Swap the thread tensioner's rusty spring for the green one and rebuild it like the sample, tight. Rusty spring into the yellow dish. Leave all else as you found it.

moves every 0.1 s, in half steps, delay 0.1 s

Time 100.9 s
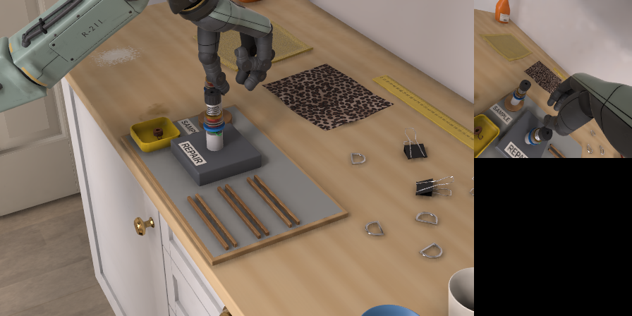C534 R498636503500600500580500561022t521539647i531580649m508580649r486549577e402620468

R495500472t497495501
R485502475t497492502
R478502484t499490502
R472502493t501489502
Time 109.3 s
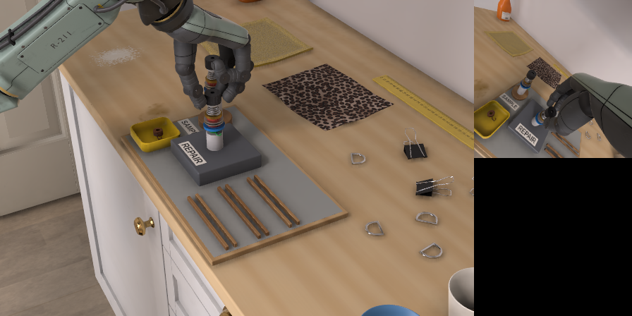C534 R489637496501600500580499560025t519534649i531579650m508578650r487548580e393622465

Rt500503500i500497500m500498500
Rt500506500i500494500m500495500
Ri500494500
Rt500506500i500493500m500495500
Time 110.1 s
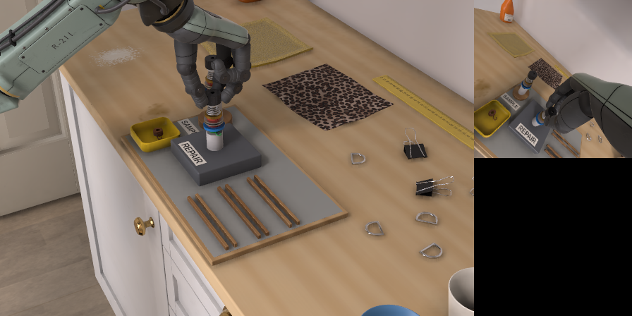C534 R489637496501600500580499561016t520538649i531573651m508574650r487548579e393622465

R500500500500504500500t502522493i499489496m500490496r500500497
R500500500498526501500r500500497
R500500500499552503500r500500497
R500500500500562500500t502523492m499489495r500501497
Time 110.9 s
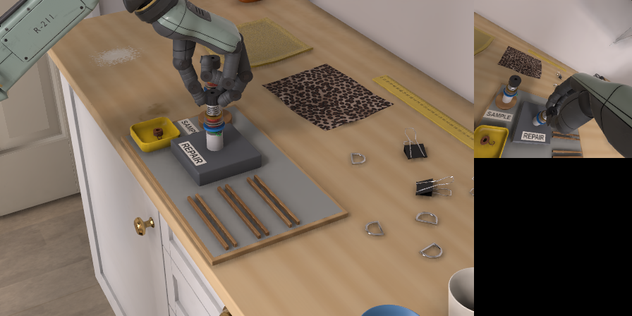C534 R489637497500600500600500509013t516541648i531571649m508574649r487550570e388622467

R500498500500564500500r500501498
R500498500498564501500
R502498499498558501500
R500498500500536500500
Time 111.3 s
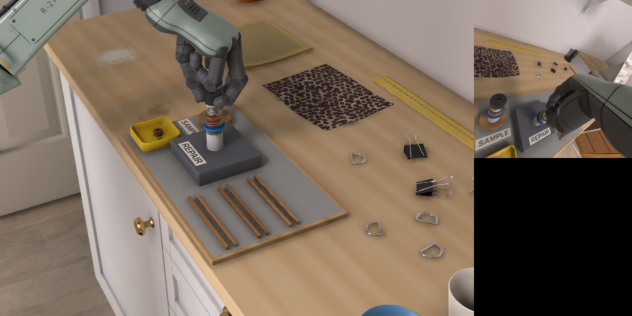C534 R489637497500600500592500460013t516541648i531572650m508574649r486551568e392621471

R499498498t510529489r500501500
hold
hold
Rt509522492i498489496m500489495
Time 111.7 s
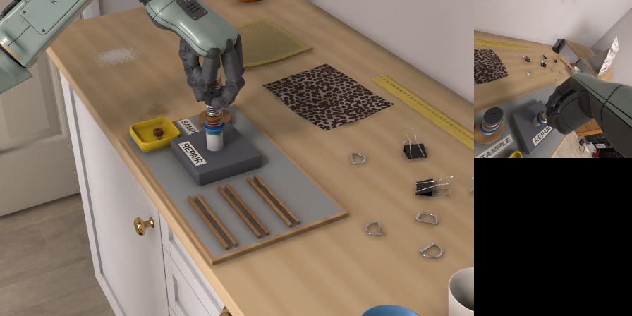C534 R489637497500600500584500446012t515541648i531571650m508574649r486552568e395621473

Rt503508498i499496499m500496499
Rt499500500i500501500m500501500
Rt500499500
Ri499501500
Rt501500500i499501500m500501500
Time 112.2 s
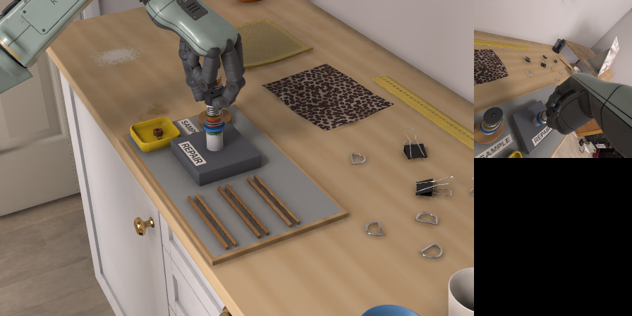C534 R489637497500600500584500446016t514539648i531573650m508576650r486552568e395621473

Rt501498500i500503500m500503500
Rt502494500i500505500m500505500r500498503
Rt503494500i500506499r500499506
Rt503497500m500501500r500499506
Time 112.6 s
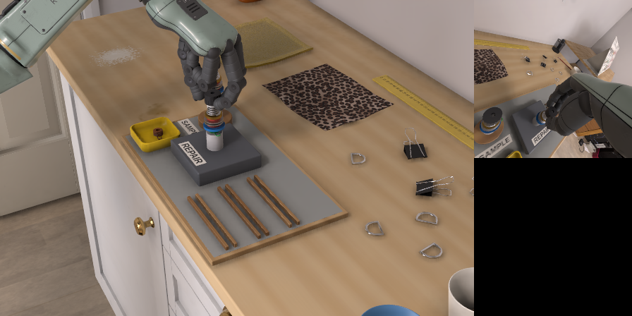C534 R489637497500600500584500446024t516535648i531577650m508580650r487551569e395621473

R500500500500496500500i500501500m500499500r500499507
R500500500500474500500t502501500m500498500r500499506
R500502500500450500500r500498505
R499502498500438500500
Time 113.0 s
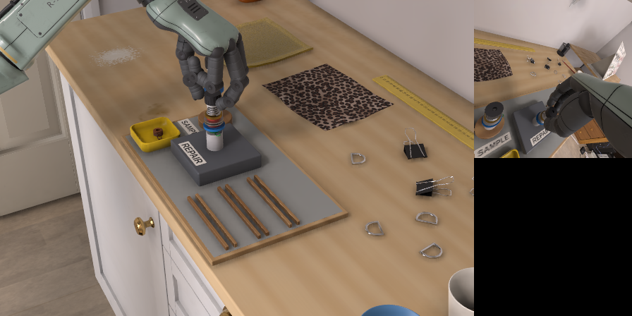C534 R489637497500600500591500459027t519534648i531579650m508579650r487549578e394621472

R499500498500436500500
R499502498500436500500
R500502500502436499500
R500502500502438499500
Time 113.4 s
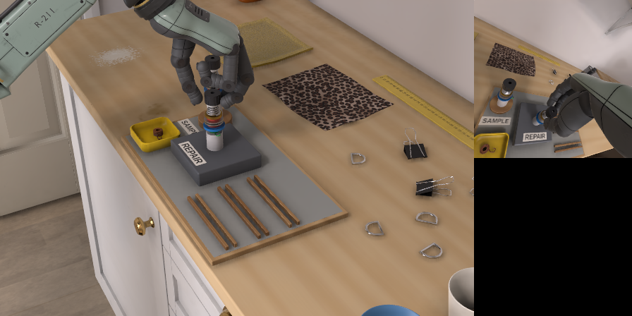C534 R489637497499600499600501507026t519534648i531579650m508579650r487548579e389622468

R501500497502442499500
R501500497500464500500
hold
hold
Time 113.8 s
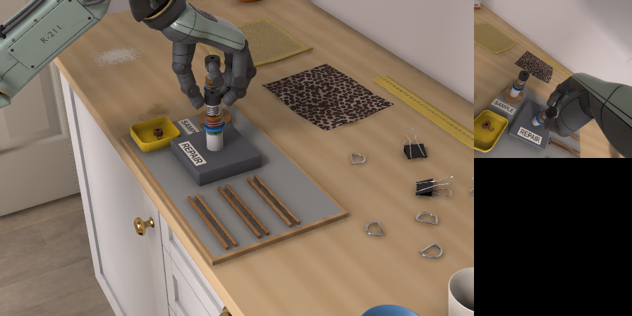C534 R489637496500600500592500540026t519534648i531579650m508579650r487548579e390622466

Ri500499500m500499500
Rt500503500i500495500m500495500
hold
Rt500503500i500495500m500495500
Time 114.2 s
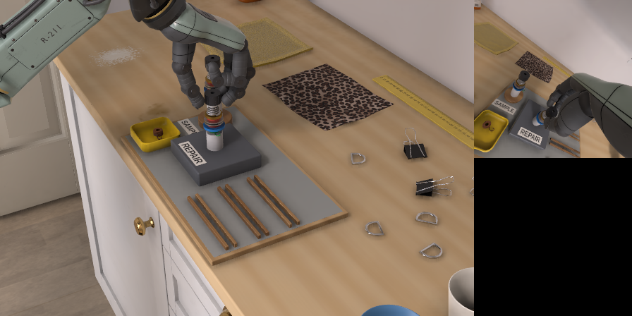C534 R489637496500600500592500539022t520535648i531576650m508576650r487548579e390622466

Rt500503500i500495500m500495500
Ri500495500m501500500
R498500501t500505499i499497499m500497499
Rt502521493i498490496m499490495r500501497
Rt504534486i497484493m499482491r500500496
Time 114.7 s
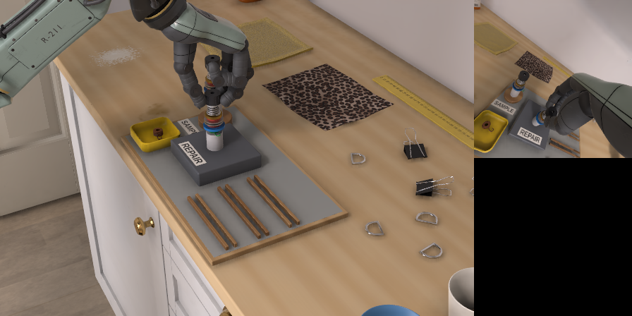C534 R489637496500600500592500539017t519537648i531572650m508574650r487548579e390622466

Rt503527490i498486495m499486493
R500498500502504499500i497486495m499486494r500500497
R498498501500526500500t503526490m499486494r500500497
R498500501500550500500r500500497
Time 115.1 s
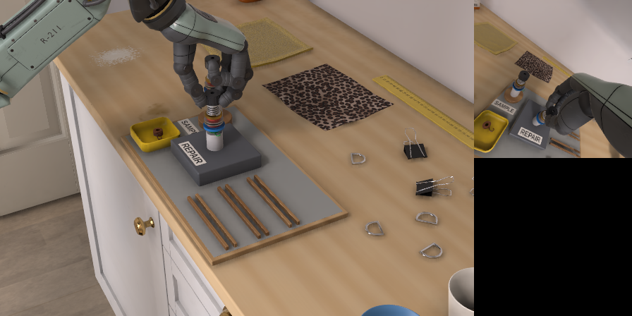C534 R489637496500600500592500538013t519540648i531571650m507572649r487548575e390622466

R501500502500562500500r500501497
R500500500500564500500t507530488i497484494m500484493r500501497
R500500500498564501500t509528489i498486495m500484493r500501497
R499500498498564501500t511532487i497485494m499481491r500501497
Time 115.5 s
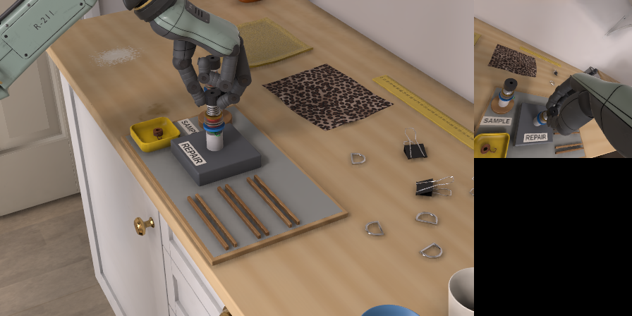C534 R489637497500600501600500496012t514540647i531570649m508573650r487549571e388622468

R499500498500564500500t512536484i496484493m498479490
R498498501500560500500t512535484m498480490r500501498
R497498499500538500500t514536484m499479490r500502499
Rt516537483i497483493m500478489
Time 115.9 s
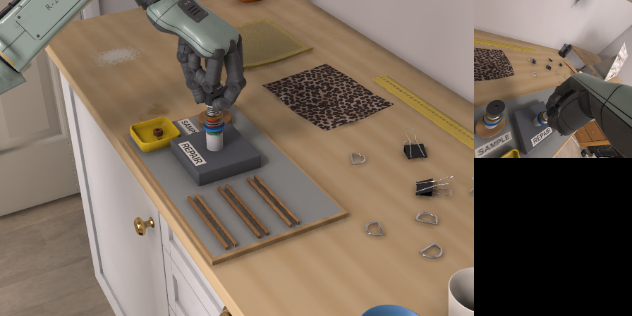C534 R489637497501600500587499451011t513541647i531569649m507573650r486550568e394621472

hold
hold
R499498498t511528489i496487495m500483492
Rt504510498i498495499m500494498
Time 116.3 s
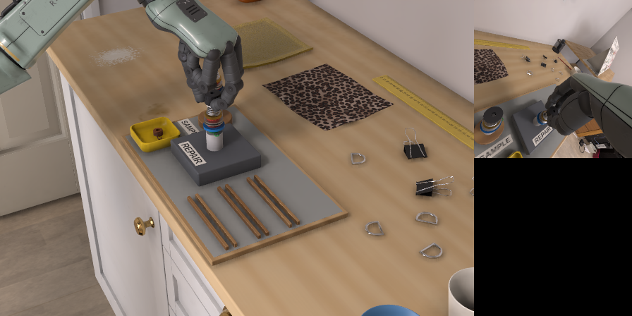C534 R489637497501600500584499447011t514541647i532569649m507573650r486552568e394621473

Rt499500500i499500500m499500500
Rt500499500i500501500m500501500
hold
Rt501500499i500501499m500500499
R499500498t501498499i500503499m500502499
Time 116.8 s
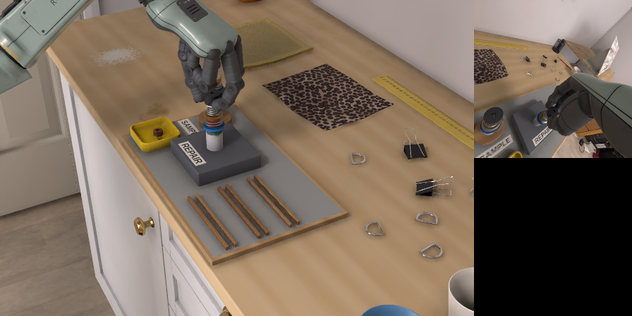C534 R489637497501600500584500446016t513539647i532571650m507575650r486552568e394621473

Rt503495500i499506499m500504499r500498503
Rt505495501i499507500m501505500r500499506
Rt504497502i498506501m501502501r500499506
R500496500t503496501i499505501m501503500r500499507
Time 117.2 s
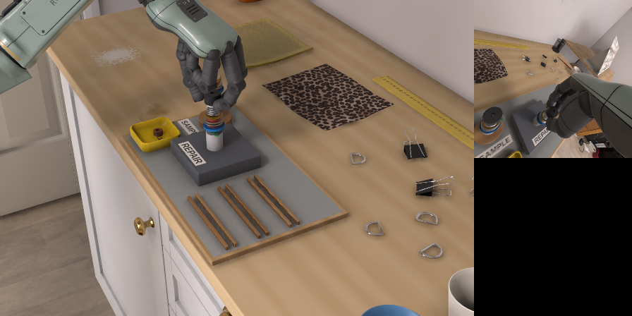C534 R489637497500600500584500446024t516535647i532577649m507579649r487550571e394621473

R500484500500494500500t502494501i500506501m501505500r500499505
R500470500500488500500t501491501i500508501m500508500r500498505
R495452498500480500500t501490500i500509500m500509500
R486438496500472500500
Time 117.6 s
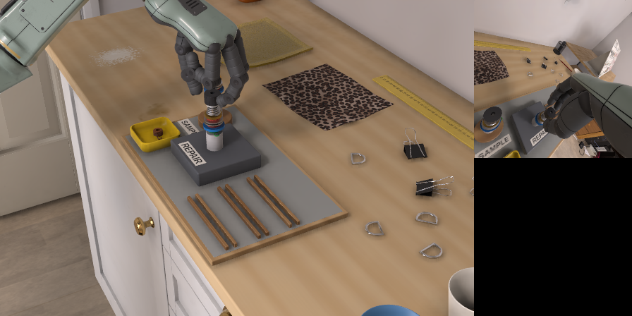C534 R489634497500600500587500450037t519528649i531585650m508585650r487549578e395621473

R475446494500468500500
R465460491498466501500
R460470488499466503500
R458474487501466502500
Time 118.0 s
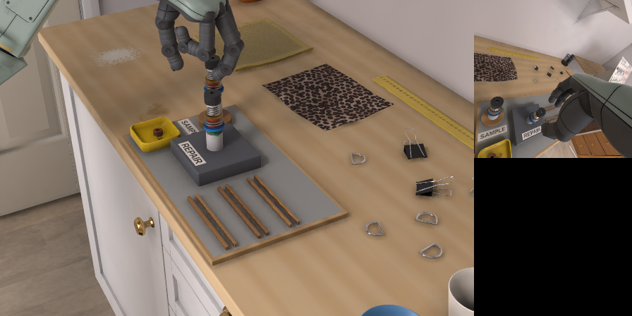C534 R484622495501600500596499472050t520522648i531591650m508591650r487548579e394621472

R458476489500466500500
R463478489500470500500
R474484492501478502500
R484492495501488502500
